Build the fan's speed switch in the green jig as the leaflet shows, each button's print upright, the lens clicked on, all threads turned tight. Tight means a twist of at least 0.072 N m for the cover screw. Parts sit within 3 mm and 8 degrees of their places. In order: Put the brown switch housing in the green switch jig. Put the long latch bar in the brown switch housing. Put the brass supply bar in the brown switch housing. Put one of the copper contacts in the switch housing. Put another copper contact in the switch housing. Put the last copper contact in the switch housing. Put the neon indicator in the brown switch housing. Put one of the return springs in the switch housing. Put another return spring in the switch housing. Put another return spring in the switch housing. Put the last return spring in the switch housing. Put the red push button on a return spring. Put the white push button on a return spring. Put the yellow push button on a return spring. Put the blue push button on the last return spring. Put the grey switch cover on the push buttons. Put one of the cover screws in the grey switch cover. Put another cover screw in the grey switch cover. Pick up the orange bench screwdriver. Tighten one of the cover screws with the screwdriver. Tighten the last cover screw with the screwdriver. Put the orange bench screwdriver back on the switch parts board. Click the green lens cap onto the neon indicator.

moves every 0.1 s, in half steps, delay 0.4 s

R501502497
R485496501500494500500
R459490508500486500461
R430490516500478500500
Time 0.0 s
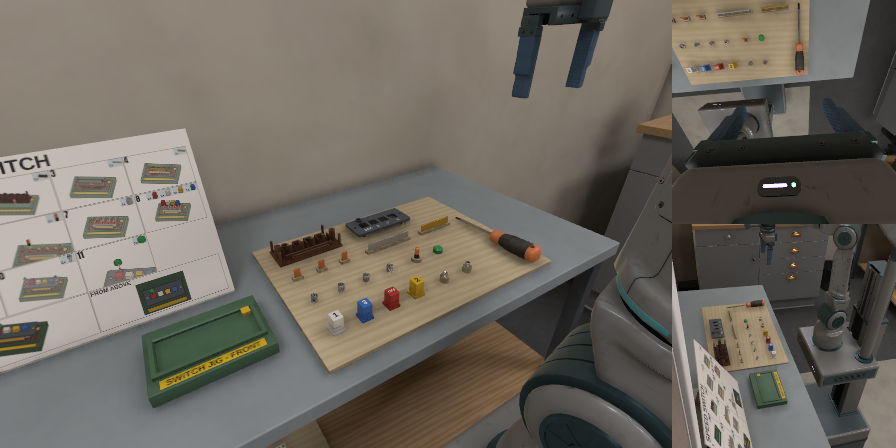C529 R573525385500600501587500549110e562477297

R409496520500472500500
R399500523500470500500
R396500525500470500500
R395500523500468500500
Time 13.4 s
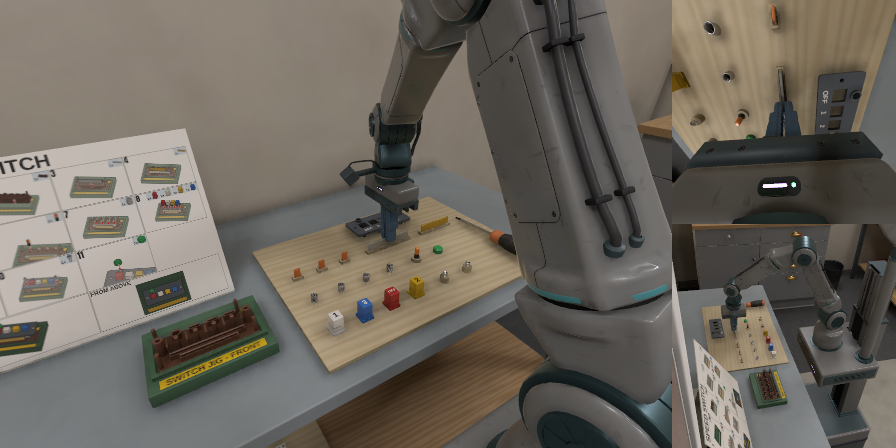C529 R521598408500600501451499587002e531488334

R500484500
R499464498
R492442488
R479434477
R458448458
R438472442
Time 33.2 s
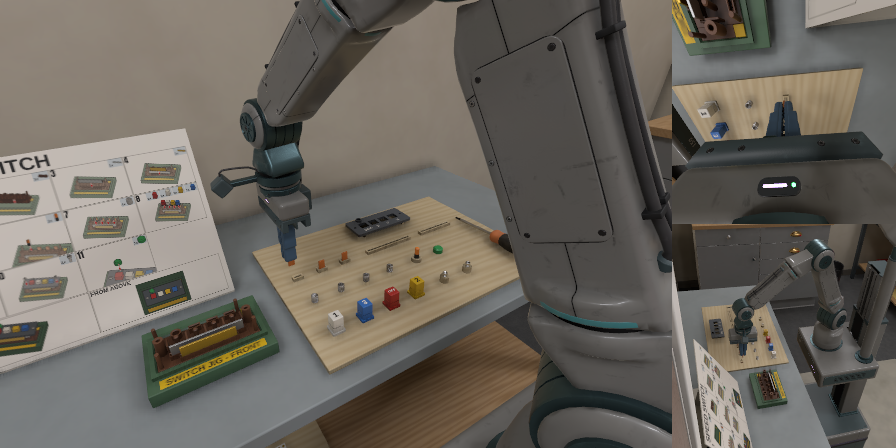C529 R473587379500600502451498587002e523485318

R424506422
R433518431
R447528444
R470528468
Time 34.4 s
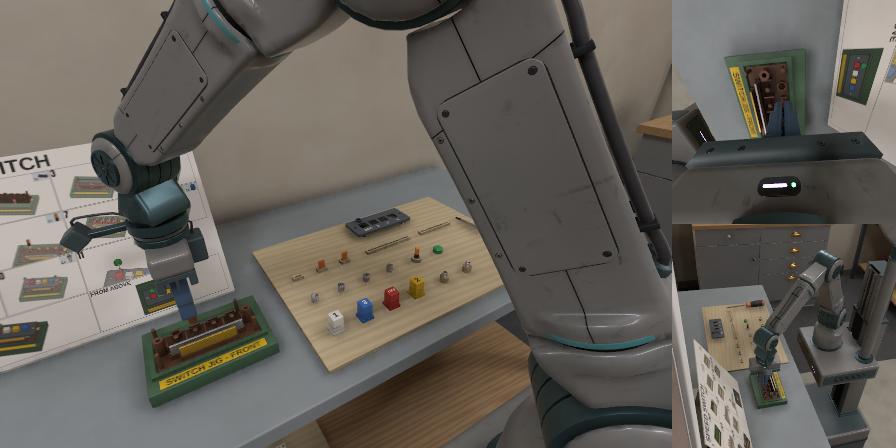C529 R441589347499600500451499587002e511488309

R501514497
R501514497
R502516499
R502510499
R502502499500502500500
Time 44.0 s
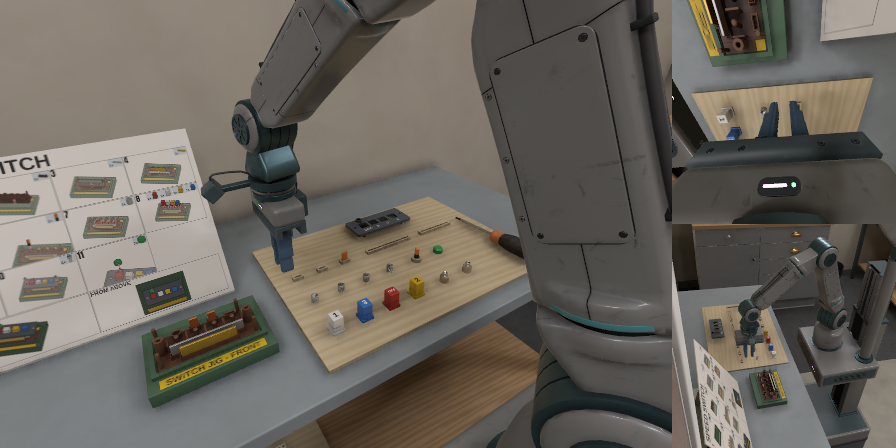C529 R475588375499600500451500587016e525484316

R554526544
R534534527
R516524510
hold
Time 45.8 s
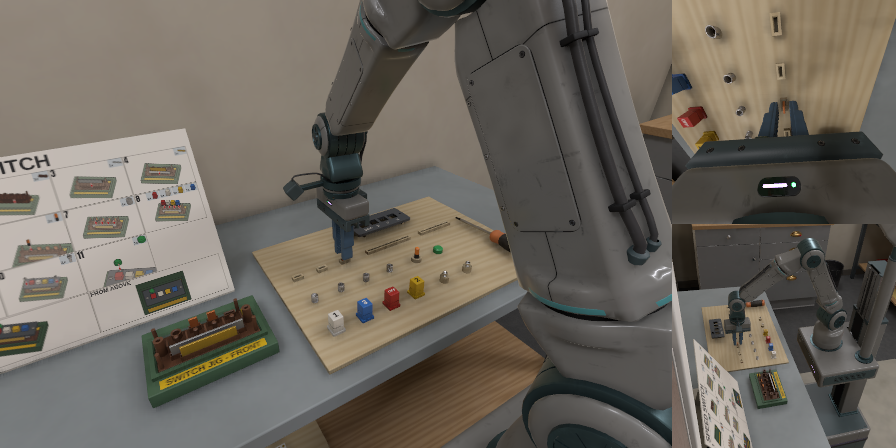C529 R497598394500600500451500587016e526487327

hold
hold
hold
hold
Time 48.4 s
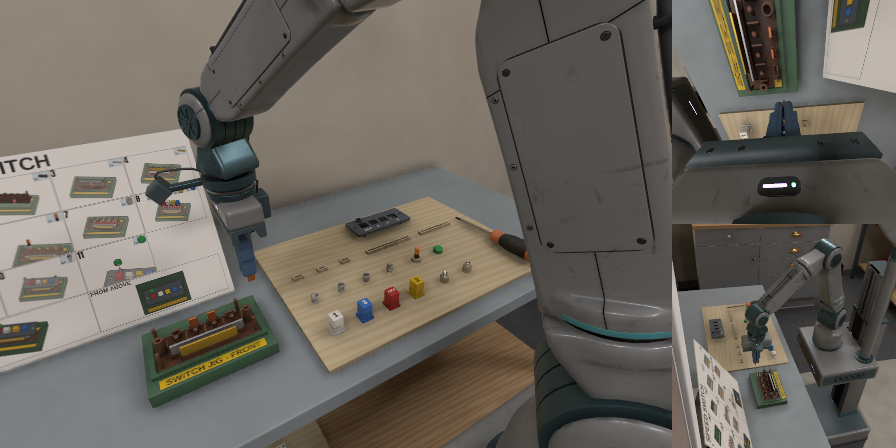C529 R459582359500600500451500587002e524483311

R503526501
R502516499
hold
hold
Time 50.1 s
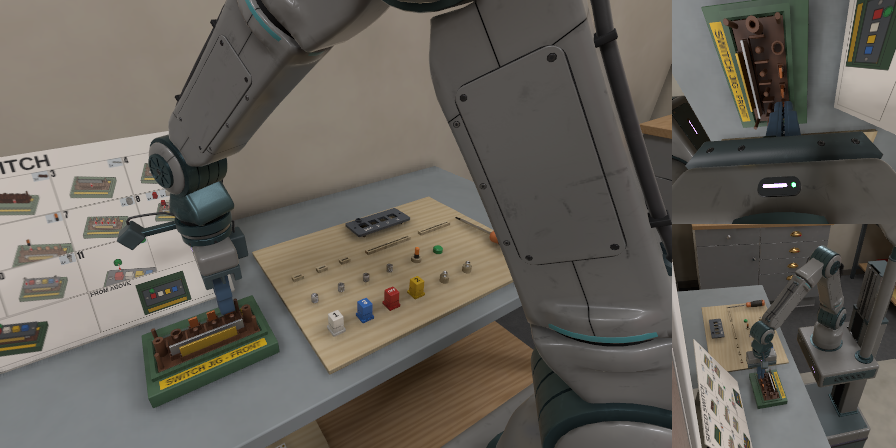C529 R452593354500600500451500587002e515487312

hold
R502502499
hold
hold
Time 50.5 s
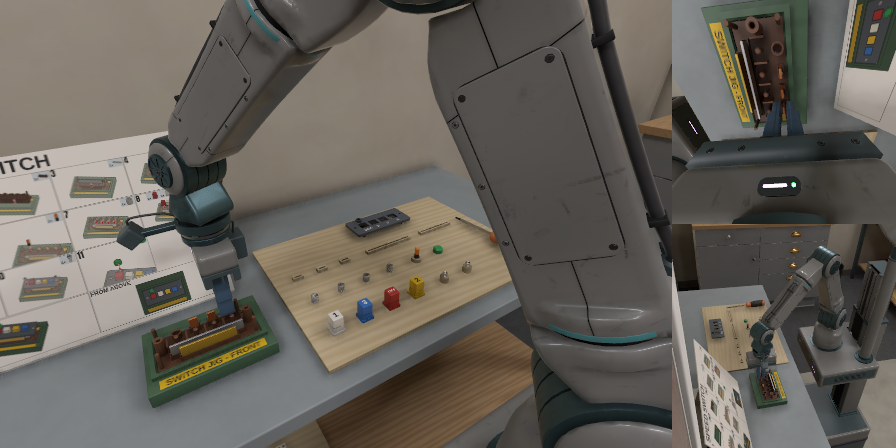C529 R452593354500600500451500587008e515487312

R502488499
R507474501
R531472513
R560480525500500500513
R580490537
R589496542
R592500543
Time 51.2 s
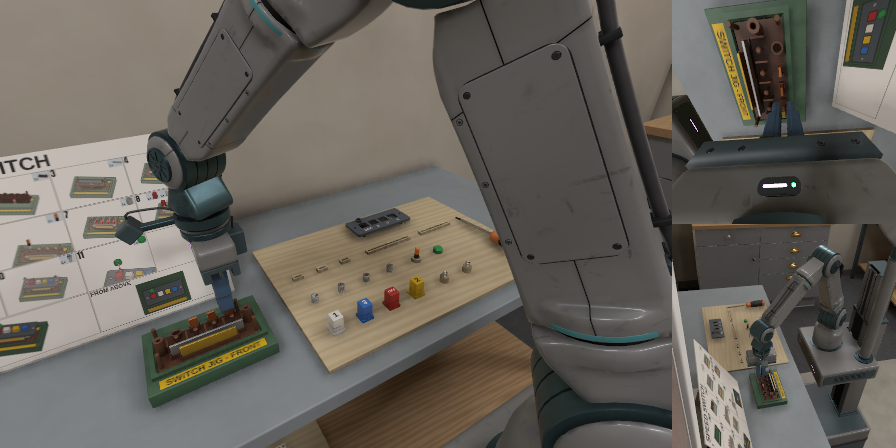C529 R452591354500600500451500587008e517486311

R594500542
R593500540
R591500541
R592502543
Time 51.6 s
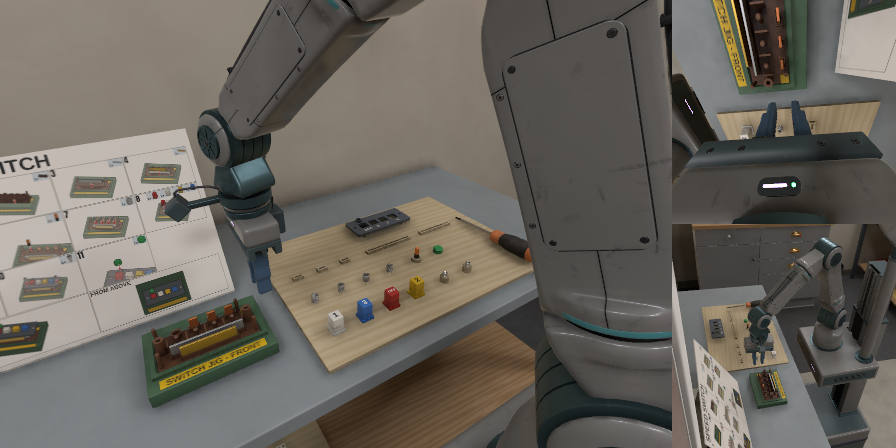C529 R468588362499600500452500587021e526483312

R592502543502500499500
R592502543
R591500541
R592500543
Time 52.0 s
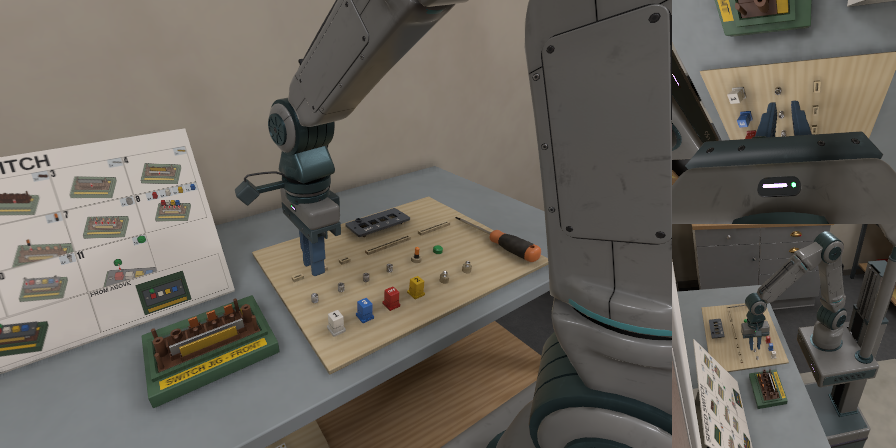C529 R488588371499600500451500587021e534480312

R592502543
R589504542
R585508539e493508530
R567518530
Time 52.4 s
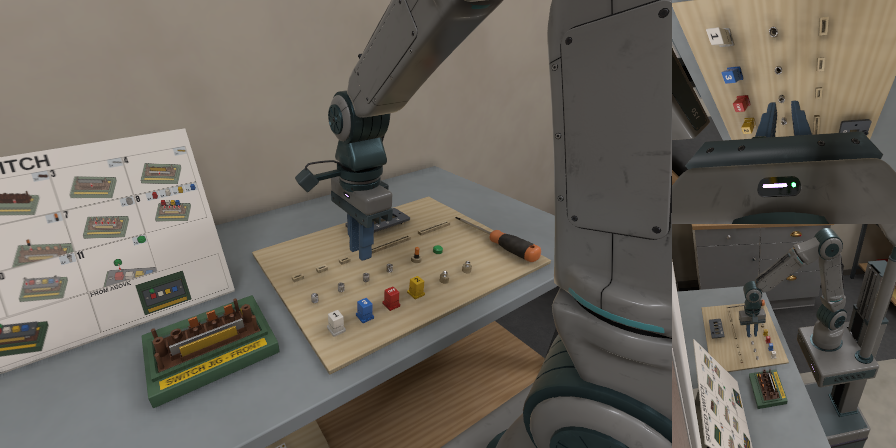C529 R507588381500600500451499587021e540480313

R544526520
R523520510
hold
hold
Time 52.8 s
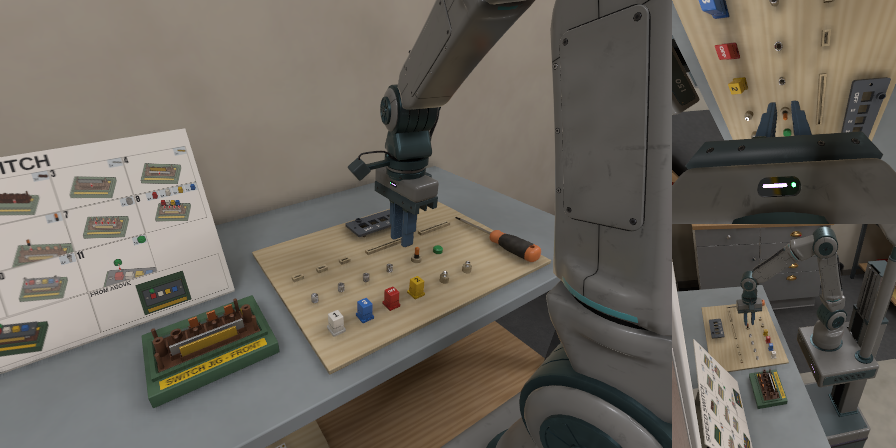C529 R527588391500600500451500587021e542480317

hold
R501508497501500502500
R502516499
R502522499
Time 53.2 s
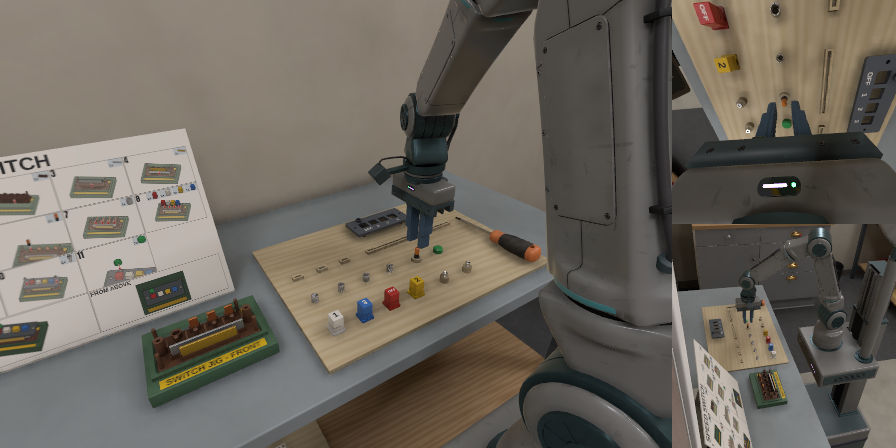C529 R533592394500600500451500587021e540481321

R499522498
R499514498
R501506497
hold
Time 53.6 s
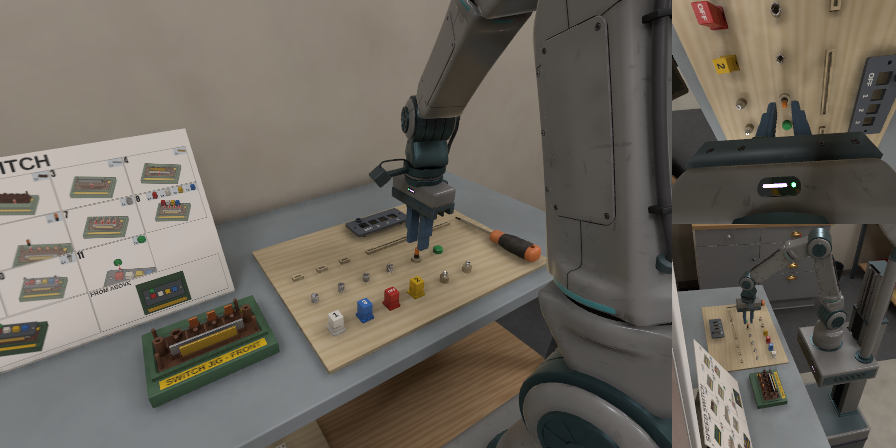C529 R533593394500600501451499587021e540482322

R502500499502500499480
R502500499
hold
hold
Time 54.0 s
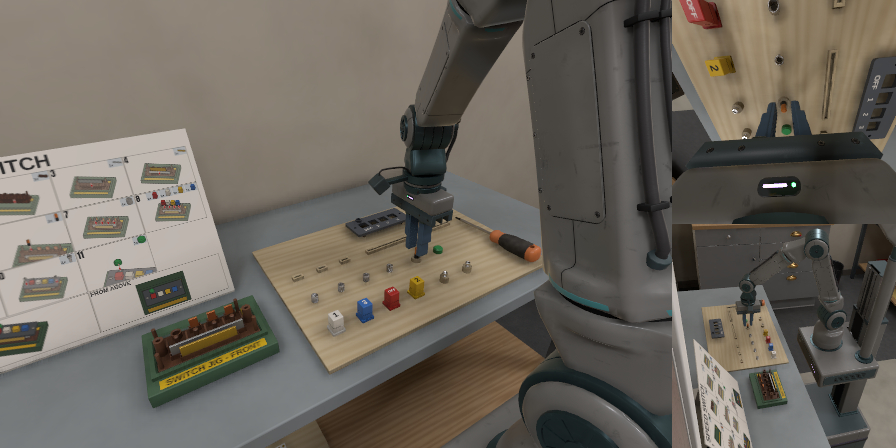C529 R532597394499600501451499587021e539482324

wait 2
R501486497
R501470497
R501462497
R496462497
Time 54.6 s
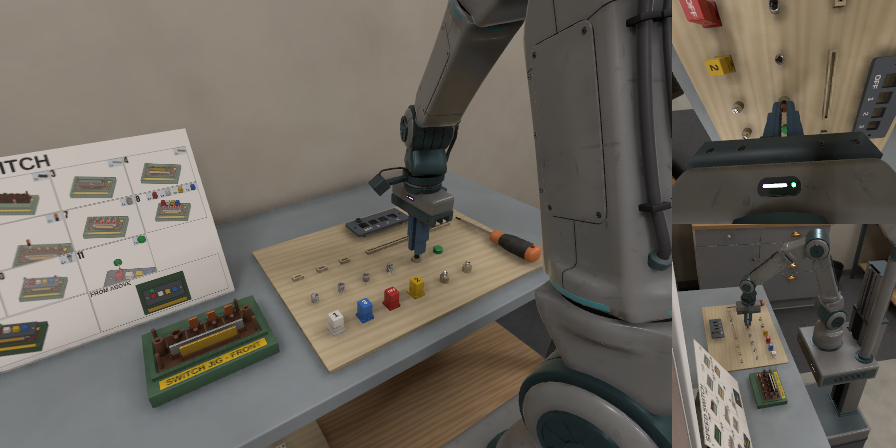C529 R533597394500600502451499587007e539482323

R477456487
R455452474
R431466462
R411488454
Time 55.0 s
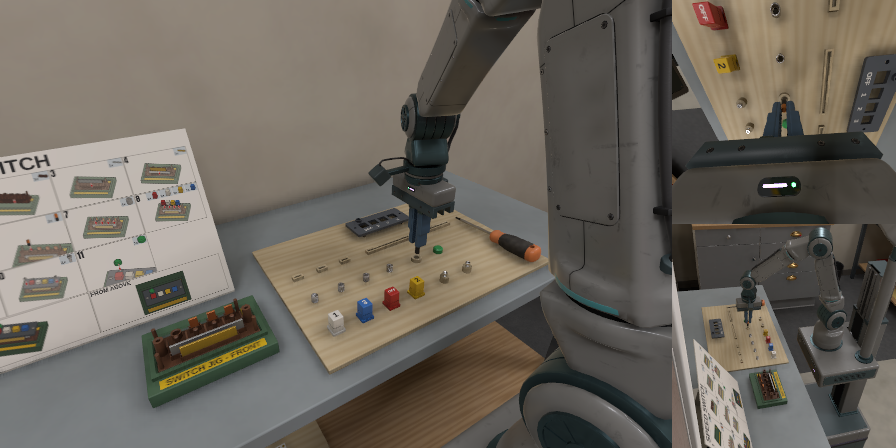C529 R533591394500600502451498587007e541481320

R403500451
R404500448
R404500448
R405502450
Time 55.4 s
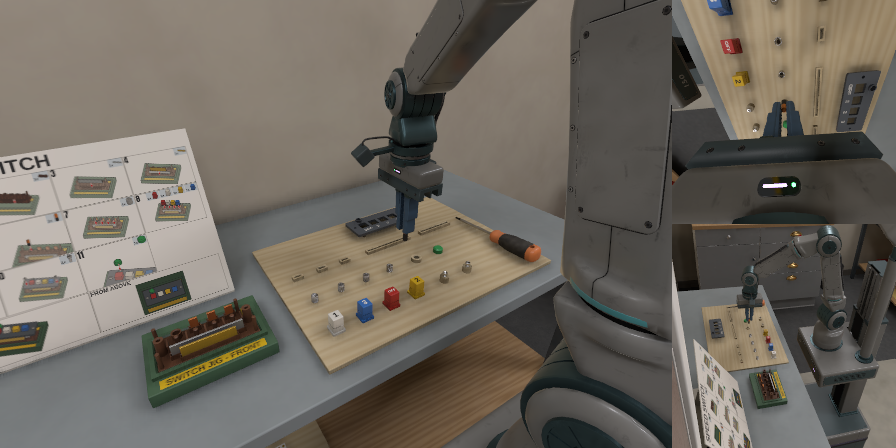C529 R523582389500600502451498587007e544479313

R405502450
R405500450
R405500450
R405502450
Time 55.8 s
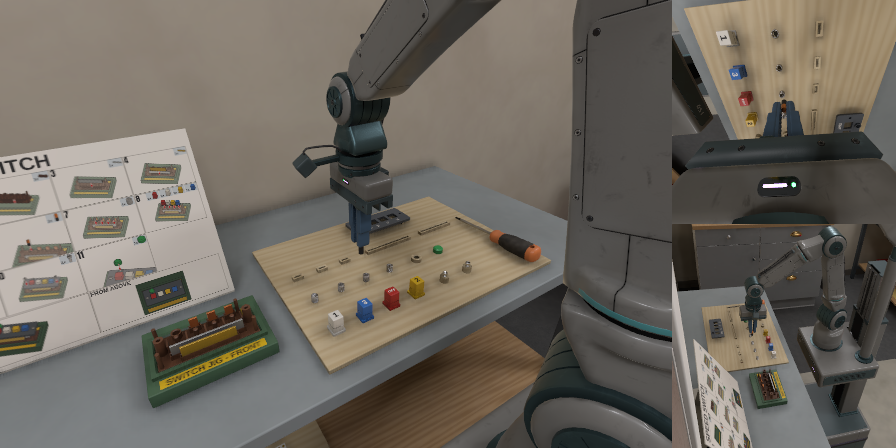C529 R502582378500600502452498587007e542479310

R405502450e445514503
R403500451
R402500449
R405502450
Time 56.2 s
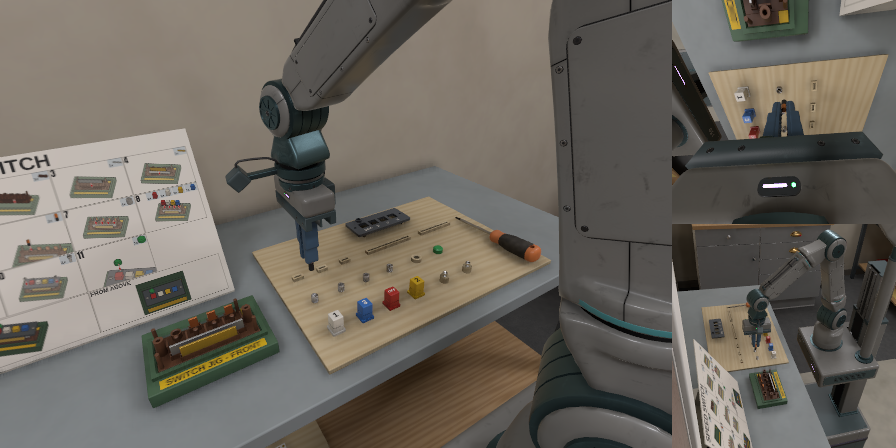C529 R481582367500600502451499587007e536480310

R405502450
R407506451
R419518456
R435528466
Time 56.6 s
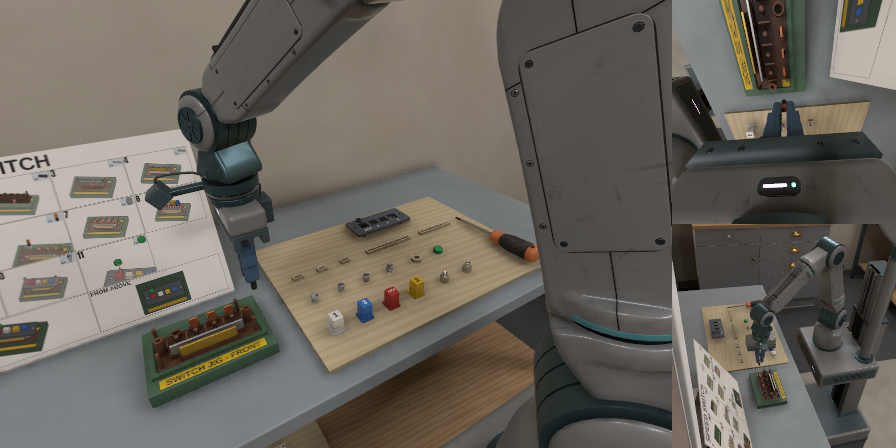C529 R460582357500600501452499587007e525482310

R463526481
R490518494
R502508499
hold
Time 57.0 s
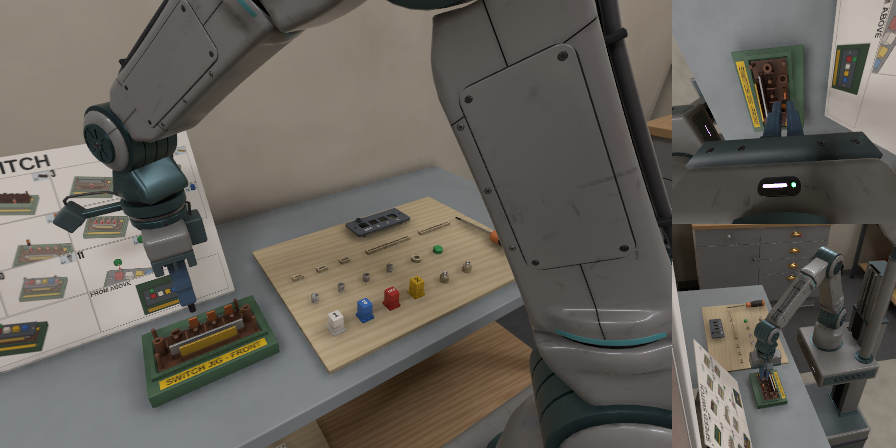C529 R442583347500600501451499587007e513487310

R502502499
hold
hold
hold
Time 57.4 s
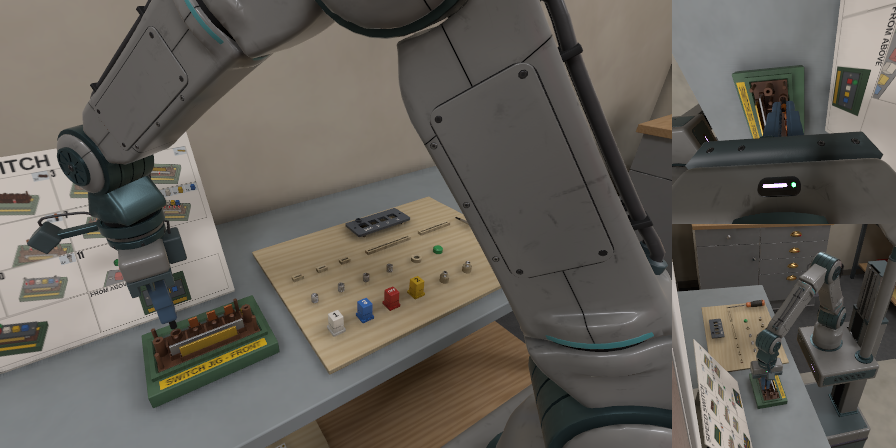C529 R435587344499600501451499587007e509489310

R503506496
R503512496
R501516497
R502516499
R502514499
R502514499
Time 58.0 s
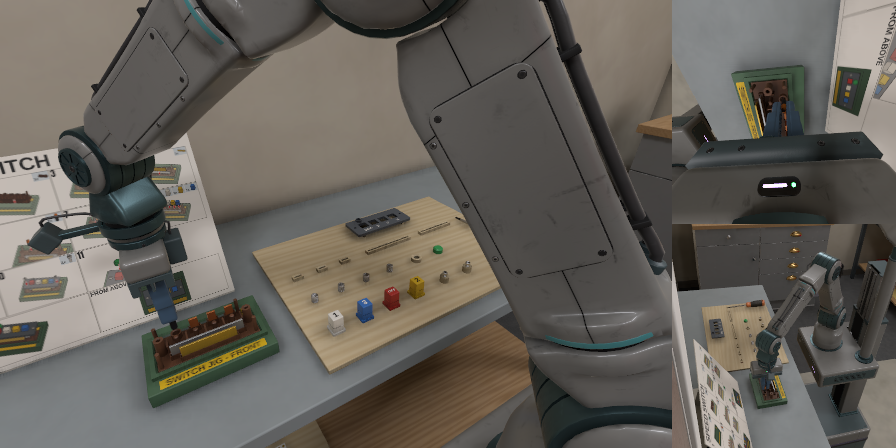C529 R436588344499600501451499587007e509489310

hold
hold
hold
R502502499500500500510
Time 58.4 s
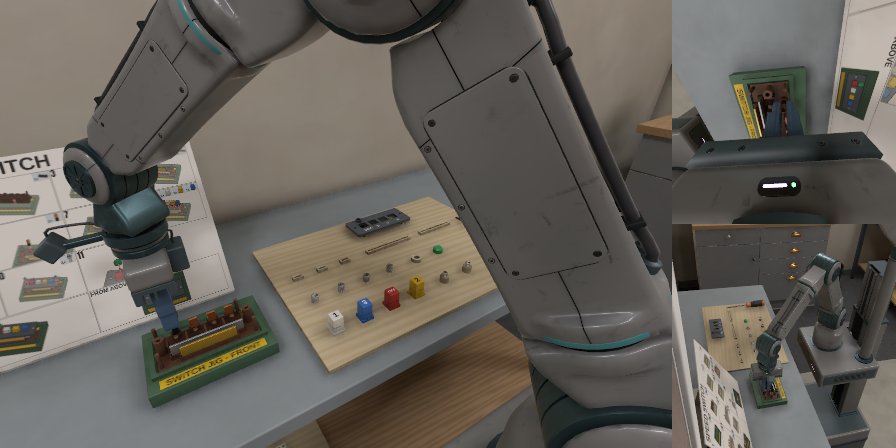C529 R436591344499600501451499587007e508490310

R502502499500500500507
hold
R501500497
hold
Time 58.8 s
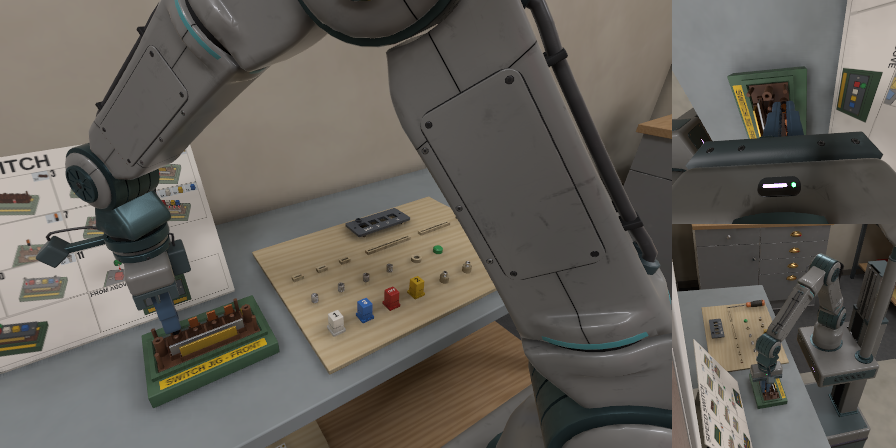C529 R436592344499600501451499587007e507490311

hold
R501486497
R507472501500502500500
R533472512500514500500
R563482526500528500510
R584490536500536500500
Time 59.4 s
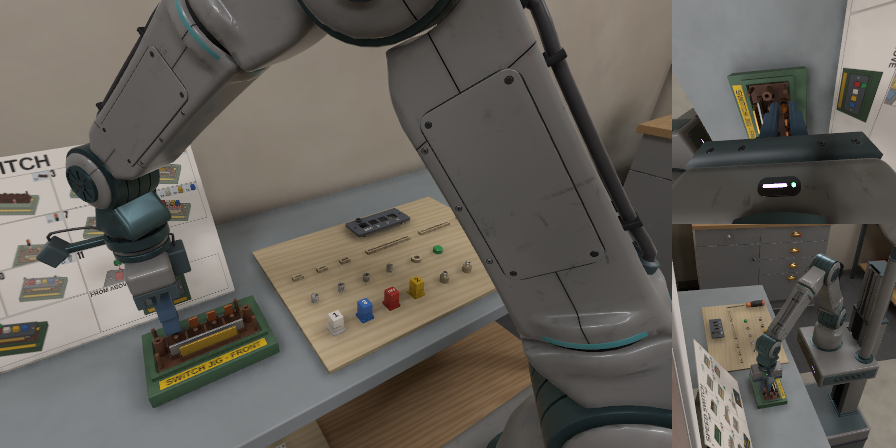C529 R436592344499600501451499587014e507490311

R592496538500536500500e541480497
R594500539500538500500
R593502537500538500500
R594502539499538498500
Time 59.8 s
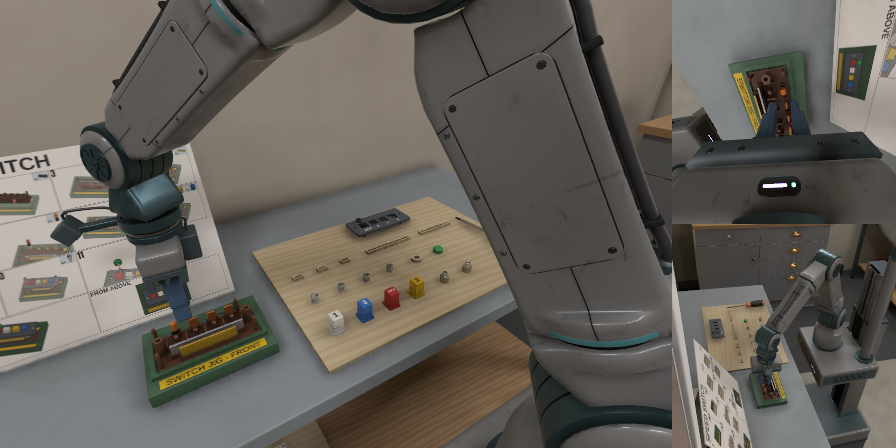C529 R442587347499600501461499592024e513487310

R594504539499538498500
R591514536502538499500
R583528534502536499500
R559542523500530500500
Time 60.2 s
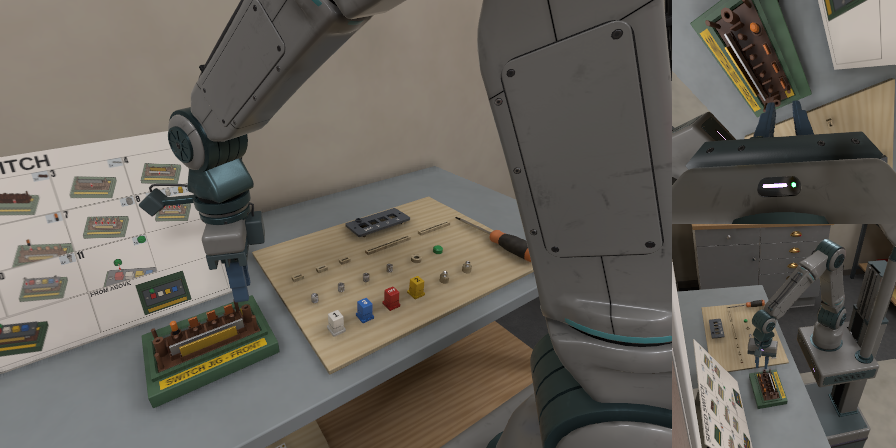C529 R462586356499600501488499599024e524482309

R533550512500524500500
R513534503500514500500
hold
R502500499
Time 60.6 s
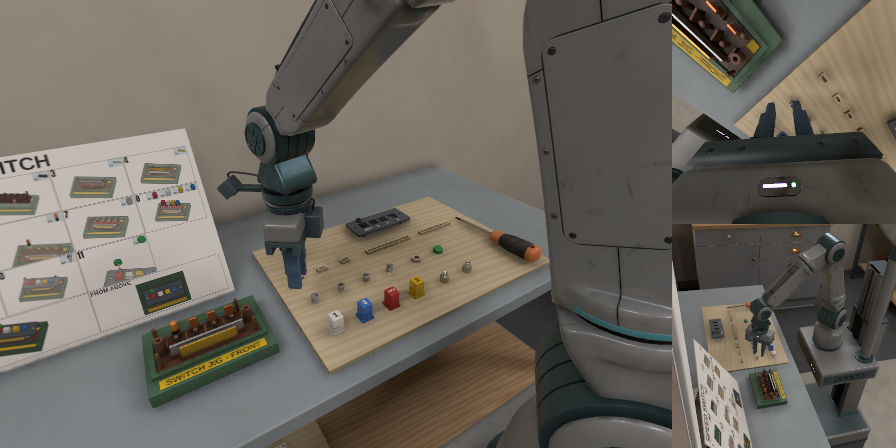C529 R481589364500600501516499599024e531480309

R502500499502500499500
hold
hold
R501508497
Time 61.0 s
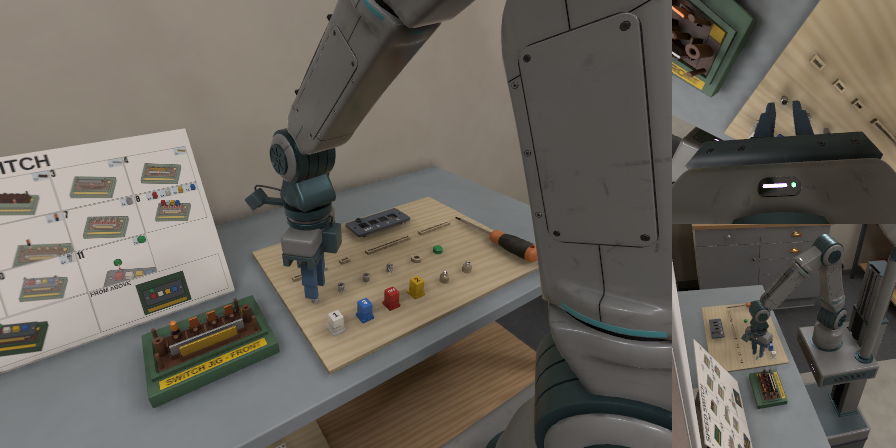C529 R485596366500600500528500596024e529481312

R501514497
R502518499
R504518498
R503512496
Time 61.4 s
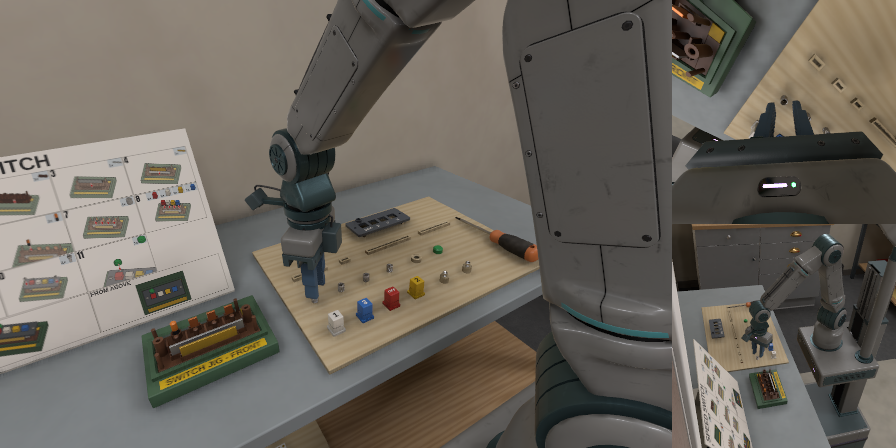C529 R485596367500600501528499596024e529481312

R501504497
hold
R500500500500500500476
hold
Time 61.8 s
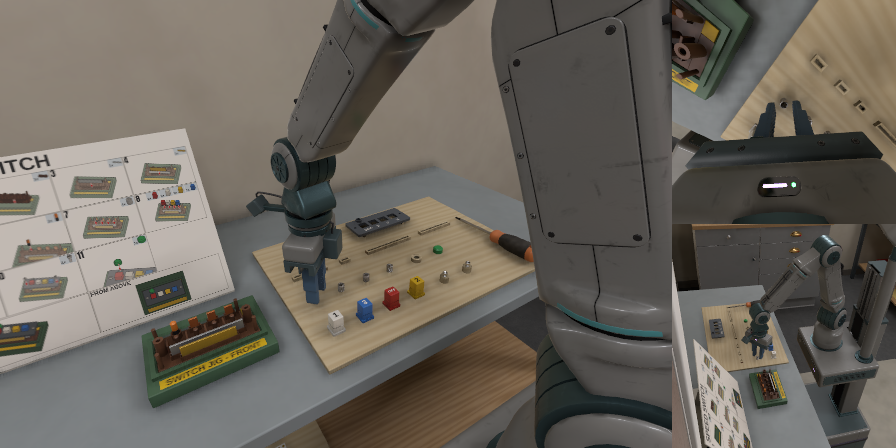C529 R486599367500600501528499596024e527482313

R501502497
hold
hold
hold
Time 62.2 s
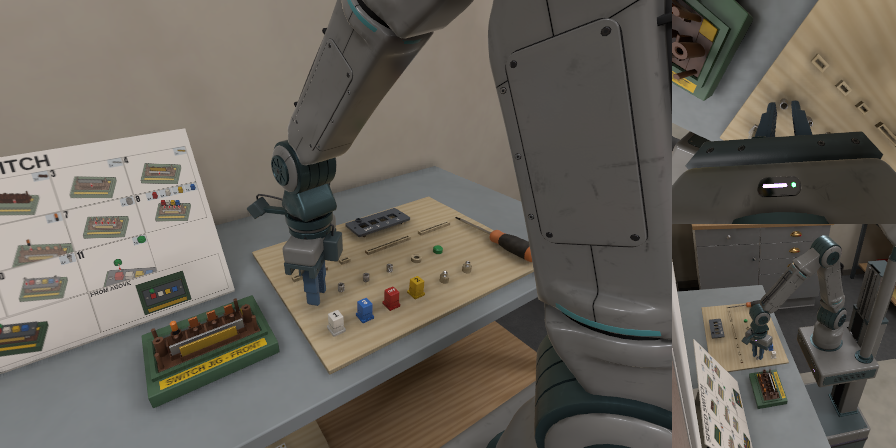C529 R486600367500600501528499596011e527482313

R501490497
R501474497
R492448493
R479430486
R453438470
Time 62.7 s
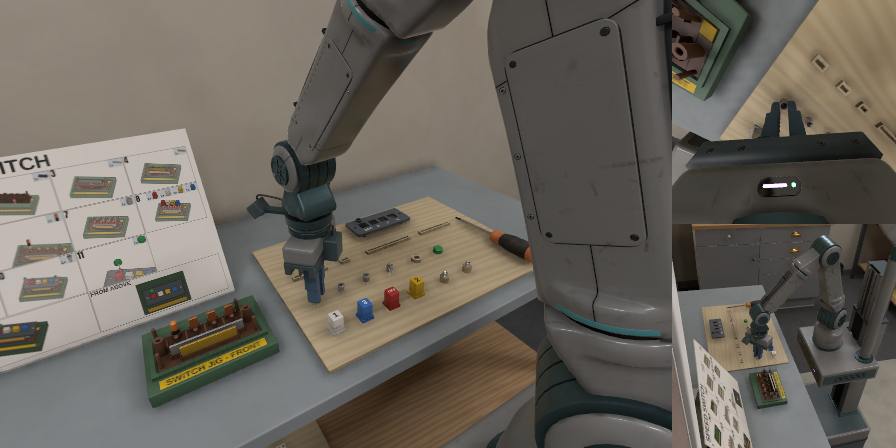C529 R486600367500600501528499596011e527482313

R428460456
R413484448
R409498446498500501500
R409502446e443518494
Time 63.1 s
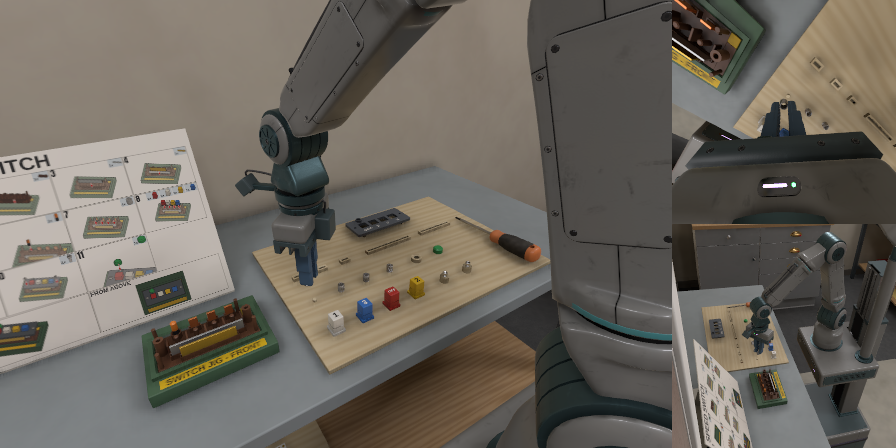C529 R482588364500600501528499596011e532480309

R408502444
R408504444
R413506448
R429516458
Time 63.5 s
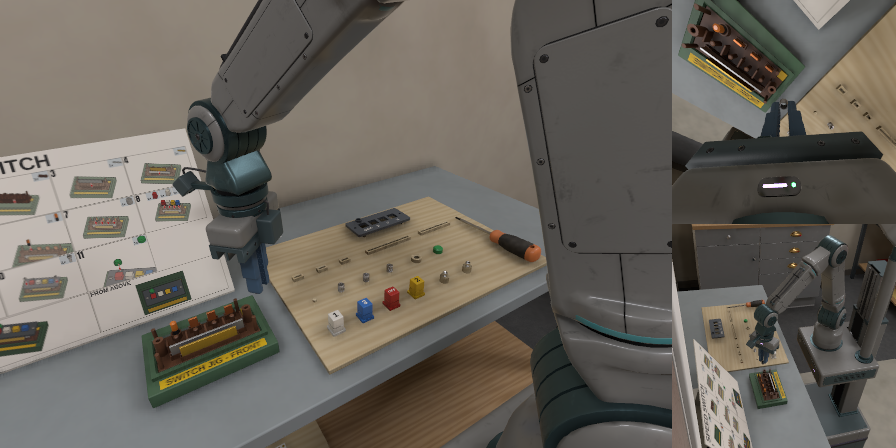C529 R463584353500600500528500596011e528481307

R450524469
R477518485
R495506494
hold
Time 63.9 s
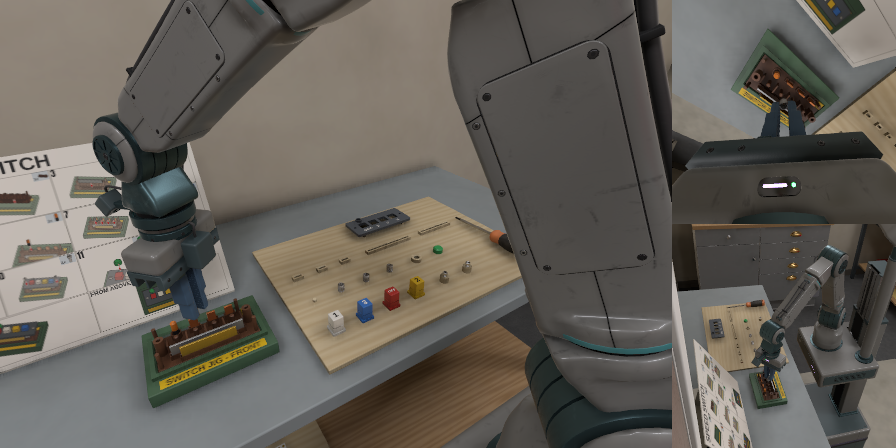C529 R444585342500600500528500596011e516485305

hold
hold
hold
hold
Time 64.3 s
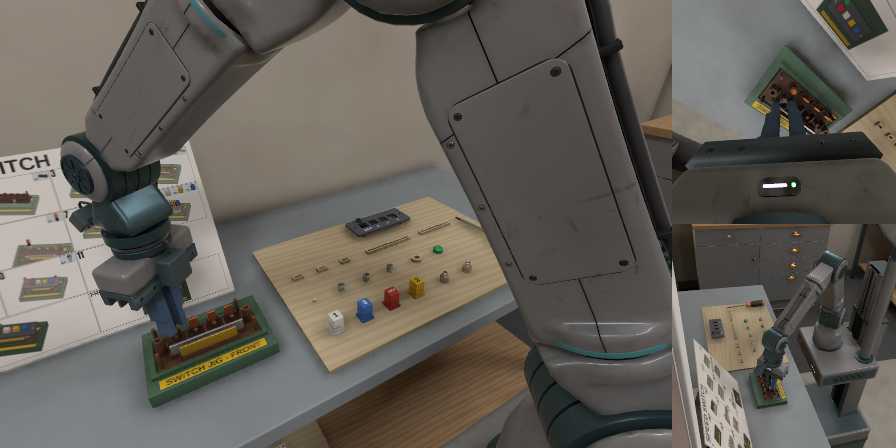C529 R439588339500600500528500596011e511488305

R503500501
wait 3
R501506497
R500510496
R501514497
